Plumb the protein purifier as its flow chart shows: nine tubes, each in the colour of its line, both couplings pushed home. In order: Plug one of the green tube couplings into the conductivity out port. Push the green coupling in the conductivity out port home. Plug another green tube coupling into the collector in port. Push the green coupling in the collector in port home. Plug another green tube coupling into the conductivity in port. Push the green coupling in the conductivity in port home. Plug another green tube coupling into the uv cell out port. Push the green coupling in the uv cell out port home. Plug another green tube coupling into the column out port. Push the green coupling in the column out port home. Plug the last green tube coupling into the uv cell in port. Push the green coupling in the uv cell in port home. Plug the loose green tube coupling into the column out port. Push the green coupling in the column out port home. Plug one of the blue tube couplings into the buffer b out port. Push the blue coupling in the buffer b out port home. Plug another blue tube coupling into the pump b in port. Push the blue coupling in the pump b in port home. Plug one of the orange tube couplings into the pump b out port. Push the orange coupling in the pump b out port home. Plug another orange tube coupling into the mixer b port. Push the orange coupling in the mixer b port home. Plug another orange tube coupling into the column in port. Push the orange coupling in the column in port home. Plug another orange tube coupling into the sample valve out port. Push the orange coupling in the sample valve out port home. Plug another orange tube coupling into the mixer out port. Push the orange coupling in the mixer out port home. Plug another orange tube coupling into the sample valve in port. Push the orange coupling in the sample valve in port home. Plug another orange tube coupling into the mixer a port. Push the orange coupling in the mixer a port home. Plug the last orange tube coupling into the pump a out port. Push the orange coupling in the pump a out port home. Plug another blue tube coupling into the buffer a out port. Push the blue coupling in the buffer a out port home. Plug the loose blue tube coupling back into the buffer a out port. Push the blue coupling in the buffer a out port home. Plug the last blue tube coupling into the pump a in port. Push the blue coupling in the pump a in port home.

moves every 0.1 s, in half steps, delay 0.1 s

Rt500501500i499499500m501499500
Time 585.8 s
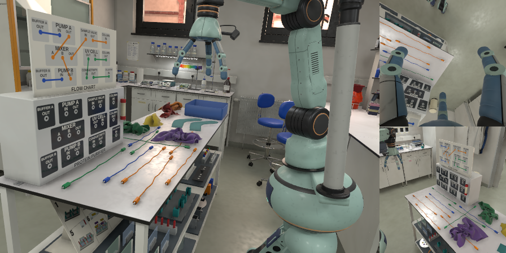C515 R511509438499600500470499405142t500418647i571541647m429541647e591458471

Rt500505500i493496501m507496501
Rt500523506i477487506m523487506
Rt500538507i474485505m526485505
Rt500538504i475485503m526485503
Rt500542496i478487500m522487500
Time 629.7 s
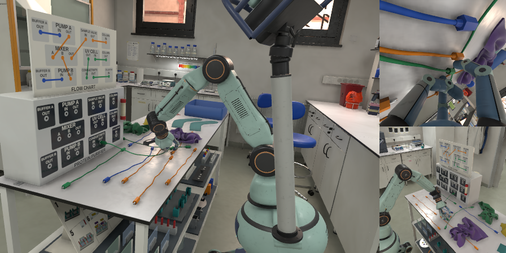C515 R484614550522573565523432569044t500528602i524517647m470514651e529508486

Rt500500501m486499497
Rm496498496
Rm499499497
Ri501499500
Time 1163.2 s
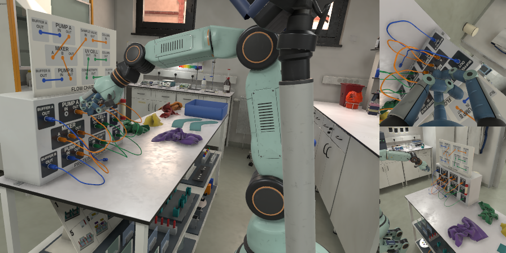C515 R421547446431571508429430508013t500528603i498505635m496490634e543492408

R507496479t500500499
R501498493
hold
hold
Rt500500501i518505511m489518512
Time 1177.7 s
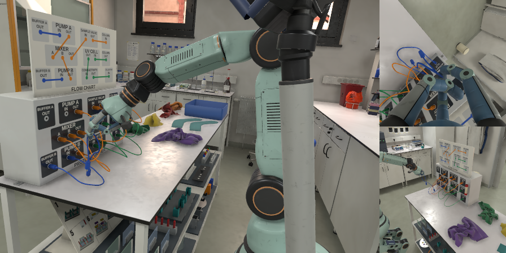C515 R431561431432573491428431489011t500528602i504500643m492504646e550491406

R500484503
R499466507499502499500
R497448511499504499500
R497438517500504500500
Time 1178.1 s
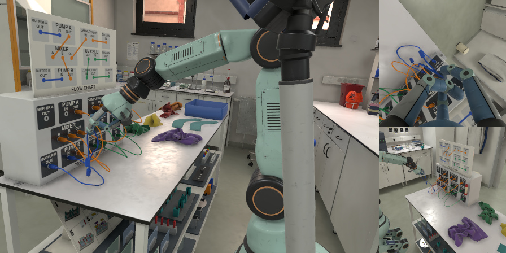C515 R431558431432573491428432490011t500529602i504500643m492504646e551491405

R497434523500506500500
R496436527500506500500
R493436530500506500500
R493436532500506500500
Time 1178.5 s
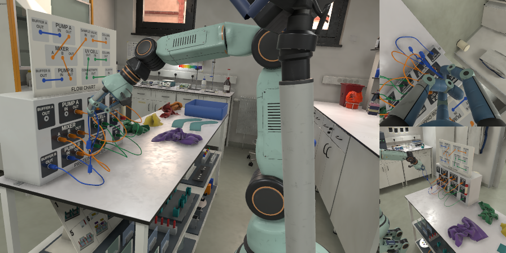C515 R430544436432573493427432493011t500528602i504500643m492504646e551491405

R493438532500506500500
R491438534500508500500
R491438534501508501500
R491438534501506501500
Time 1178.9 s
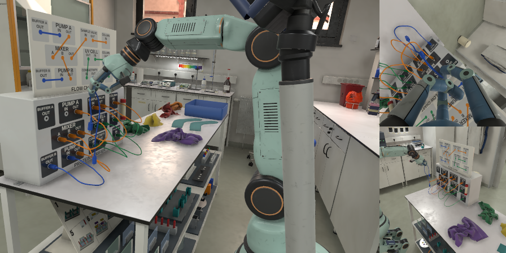C515 R429530443432573496427432497011t500529602i504500643m492504646e548491406

R491438531500506500500
R493438530500506500500
R493440527500504500500
R494446520500504500500
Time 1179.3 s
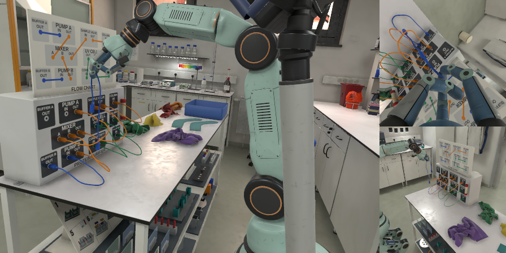C515 R427515451432573500427432500011t500529602i504500643m492504646e541493410

R496458516
R497470508
R499484504
hold
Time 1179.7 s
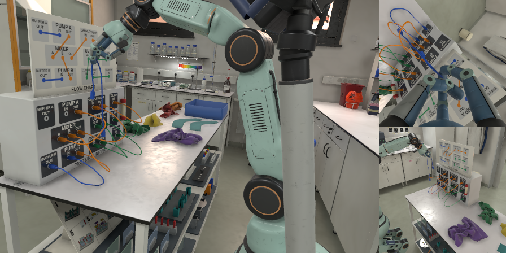C515 R426507454432574501426432501011t500528602i504500643m492504646e537494412

hold
hold
hold
hold
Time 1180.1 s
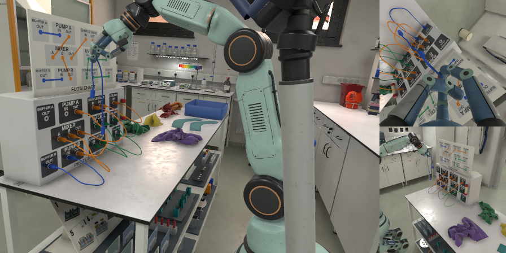C515 R426506454432573501427432501011t500529602i504500643m492504646e537494412

hold
hold
hold
hold
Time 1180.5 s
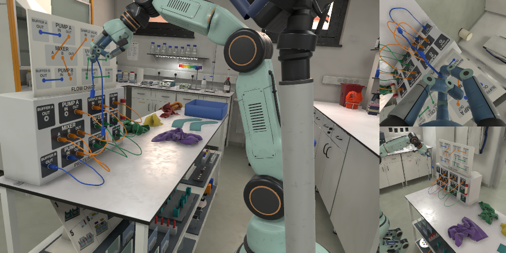C515 R426506454432573501427432501011t500528602i504500643m492504646e538494412

hold
hold
hold
hold
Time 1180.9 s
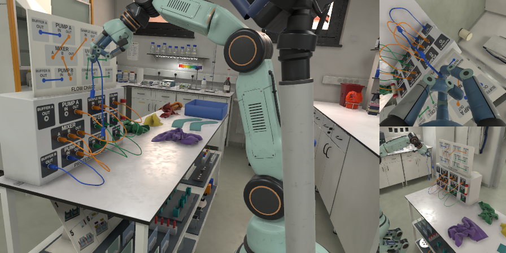C515 R426506454432573501427432501011t500529602i504500643m492504646e538494412

hold
hold
hold
hold
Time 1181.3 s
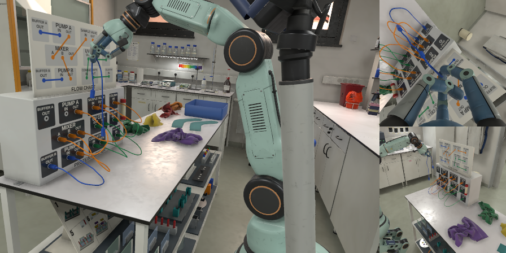C515 R426506454432573501427432501011t500529602i504500643m492504646e538494412

hold
hold
hold
hold
R517498511
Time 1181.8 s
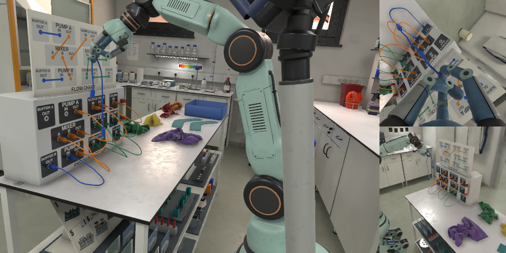C515 R426506454432573501427432501011t500529602i504500643m492504646e538494412

R538496524500500503500
R561498539
R570504548500498500500
R573512557
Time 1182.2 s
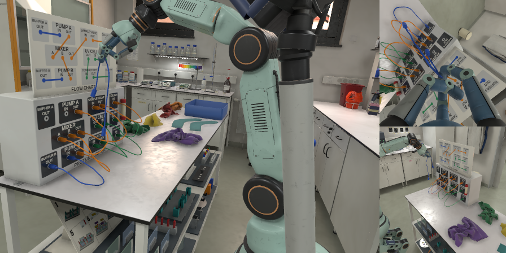C515 R436506460431572501428431501011t500529602i504500643m492504646e543492410

R570516560
R569522561500498500500
R568526563500496500500
R563530564500496497500
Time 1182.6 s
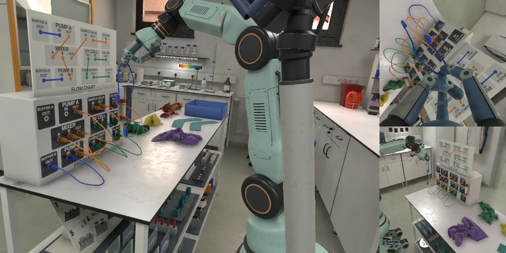C515 R449509471431572500428431500011t500528602i504500644m494503645e545492408

R559532565500496497500
R556534565500494500500
R558536567500494500500
R555538567501494499500
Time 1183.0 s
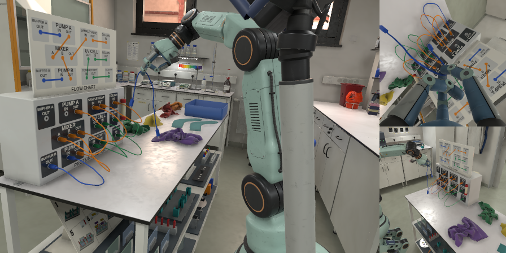C515 R462516485431572497428431497011t500529602i504500644m494503645e543493412

R553538568501494499500
R551536568500494500500
R552538570499494499500
R549538570500492500500
